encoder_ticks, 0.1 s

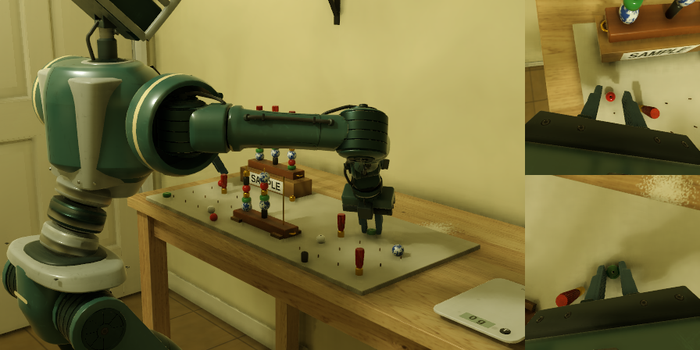R joints 90 48 -113 93 -104 38 23, 566 -215 34, 43 25 -87, 51 -86 1, 23. L joints 96 65 -116 94 -95 40 11, 550 354 63, 46 -17 -87, -35 -94 -1, 36. Torso joints 329. Base. Camera -619 -1265 590, 61 75 -26, 77 -63 -1
3067,2599,761,3111,862,2485,2304,23,3139,2791,728,3118,967,2503,2171,36,329,0,0,2048

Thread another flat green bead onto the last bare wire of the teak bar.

3102,2616,775,3149,875,2525,2310,18,3139,2792,728,3118,966,2503,2171,36,329,0,0,2048
